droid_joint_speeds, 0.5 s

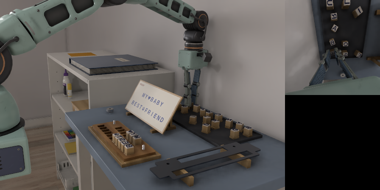R joints -14 59 -4 51 4 71 89, 680 143 38, 0 0 -100, -98 -21 0, 17. Torso joints 270. Base. Camera 59 -674 333, 44 86 -26, 89 -46 0

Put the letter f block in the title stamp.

[0.03, -0.18, 0.06, 0.03, -0.06, 0.14, -0.35, 0.93, 0.000, 0.000, 0.000, 0.000]
